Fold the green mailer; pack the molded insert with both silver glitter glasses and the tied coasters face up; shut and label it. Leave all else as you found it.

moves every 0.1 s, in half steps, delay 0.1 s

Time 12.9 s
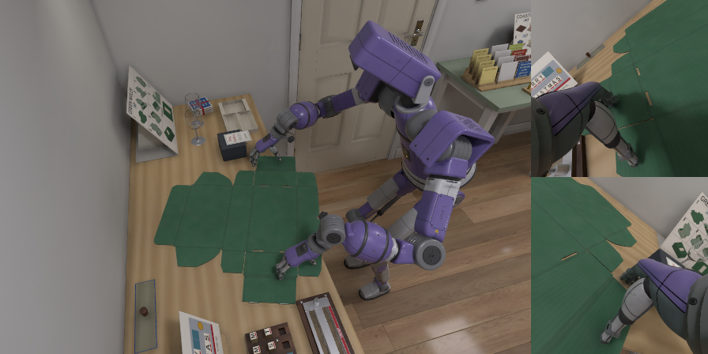C546 R492748517506600501402507484096t515488623i521606624m503606625r487607622e565715572 L518747388504600501598496519096t515512623i521394624m504395626r487393622e611718381

R515502498500486500500 L556510509502490494500m499506501
R509502498500492500500 L534508505
L516508500m500505501
R501502498m501500500
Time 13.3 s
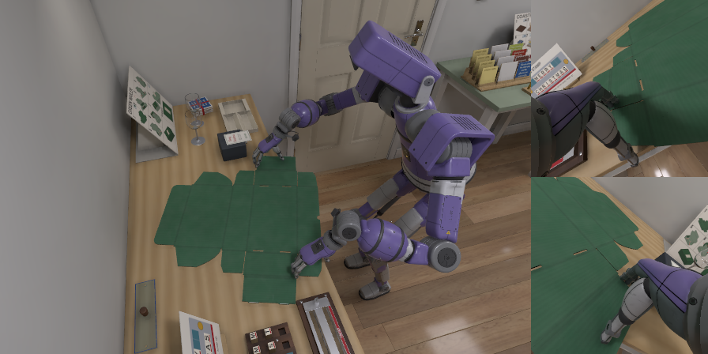C546 R495748516506600502403506475096t515488623i521606624m504605625r487607622e567714575 L529747389504600501597496525096t515512623i521394624m503395625r487393622e621719380

Rm501500501
L502506499
Rm501500501 L499494498501500496500
Ri500499500 L492480492500502500500
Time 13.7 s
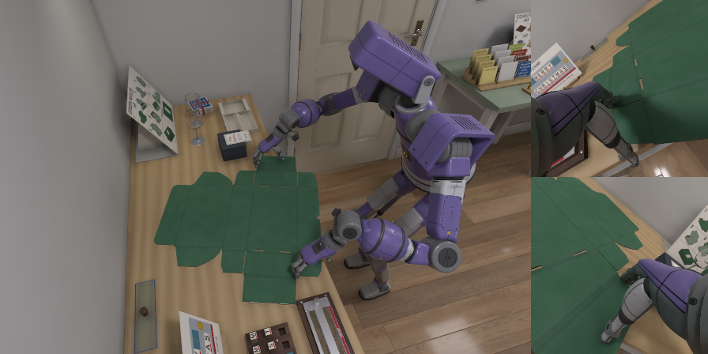C546 R495748516506600502403506475096t515488623i521606624m504605626r487607622e567714575 L529747389505600501597495525096t515512623i521394624m504395625r487393622e621719380

Rm501501500 L473472478499506502500m500501500
L456474463499510504500m500496499
L441482449499514504500m500495499
Rm501501500 L430486438499516504500
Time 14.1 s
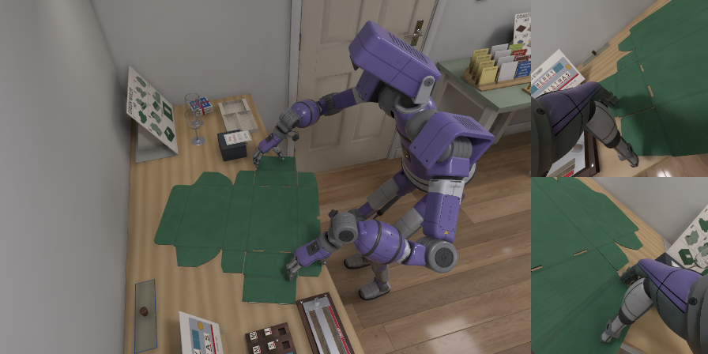C546 R495748516506600502403506475096t515488623i521605624m504606626r487607622e567714575 L522742384503600501598497520096t515512623i521394624m504397626r487393622e616716378

L427490433499516504500m500498500
L425494430499512504500
L428500429499508502500
L430506428
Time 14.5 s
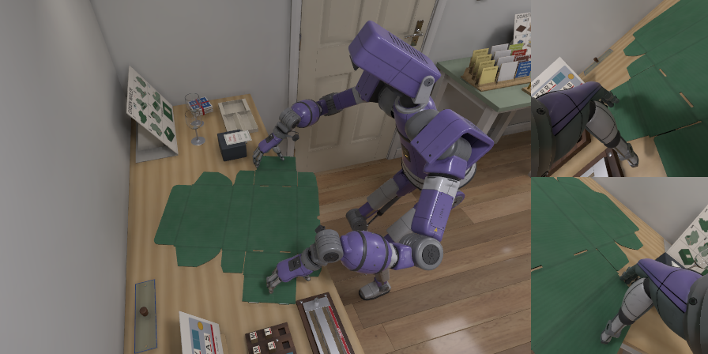C546 R495748516506600502403506475096t515488623i521606624m504606626r487607622e567714575 L507740369502600500599498510096t515512623i521394624m504394625r487393622e604711377

L437512433501498498500
L450516445
R499502496501508498500 L468514465499498498500
R498502491501516498500 L488510484
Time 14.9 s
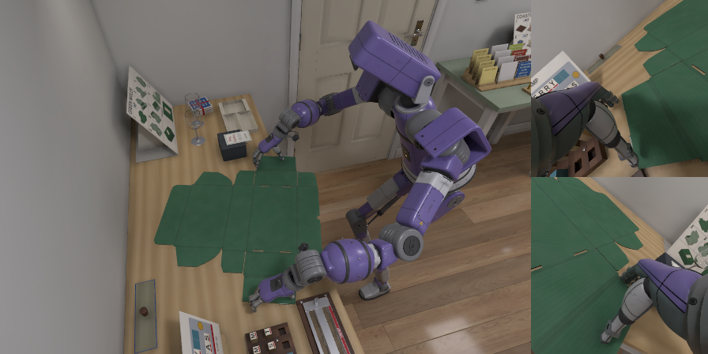C546 R495748516506600502403506475096t515488623i521605624m505606626r487607622e567714575 L495743357504600502599496510096t515512623i521394624m504394625r487393622e588703380

R499504489501520498500i501500500m500501500 L495508495
R498504491501522498500i501499500m500501499 L497508495
R496504491501522498500i500498500 L495506495
R496504491501522498500i500497501 L495506497
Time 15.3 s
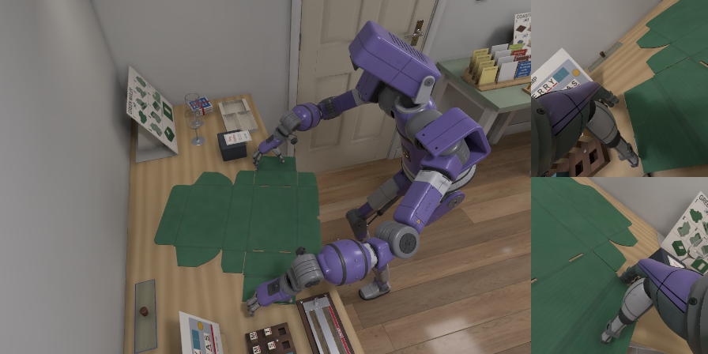C546 R495748514507600501401507490096t515488623i521604624m505607625r487607622e566716571 L494744355504600501599496510096t515512623i521394624m504394625r487393622e585701381

R496502491501522498500i500497501 L497508497
R498502491501522498500i500496501 L497508497501498498500
Ri500495501m500500501 L497514497
R499504502i499495502 L496520499499500498500
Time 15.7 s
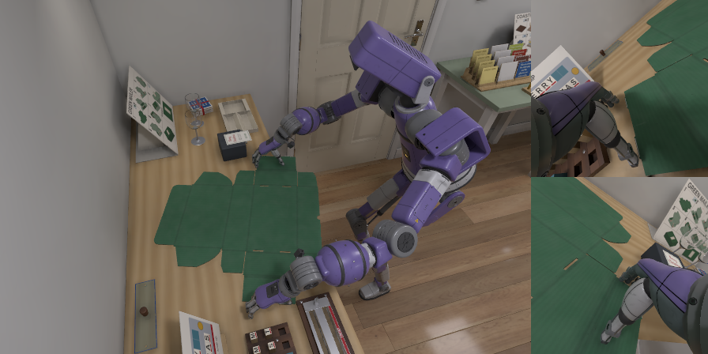C546 R495748512507600500400507504096t515488623i521602625m505607625r487607622e564719566 L494746355505600501599495511096t515512623i521394624m504394625r487393622e584700382

R500504508i499494502 L499516510
R501504511i499494501m499499500 L500506523500500500500
R500504515501502498500i499494501 L500504529
R501504519 L500504529m501500500
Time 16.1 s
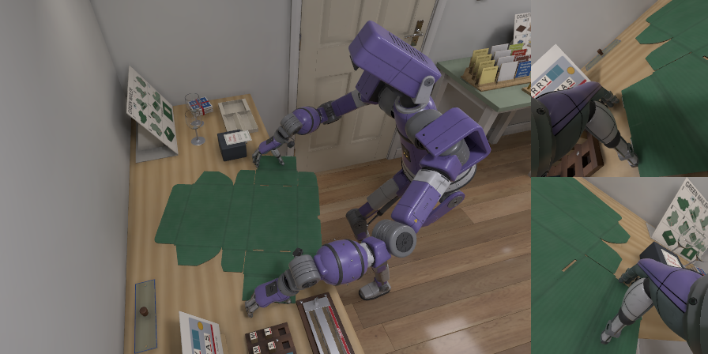C546 R495748513507600500400507505096t515488623i521598626m504606625r487607622e565719566 L493748357505600500599495511096t515512623i521394624m503393625r487393622e584701383

R502504523i499497501 L499504529
R502504525 L499504527
R501504521i498497501 L499504520
R498506514i498498500 L500504515m501501501
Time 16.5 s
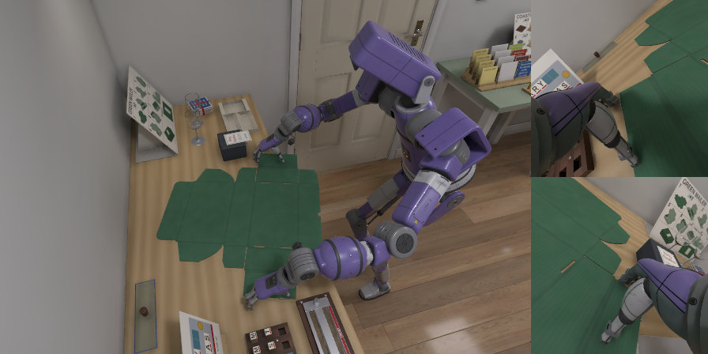C546 R495748517507600499400507506096t515488623i521596627m504606625r487607622e566718569 L493748362505600500599495511096t515512623i521394624m503393625r487393622e585704384

Ri498499500 L500504508m502502501
Ri499501499
hold
hold
R506496500i498499501 L499492504501502498500m501502500
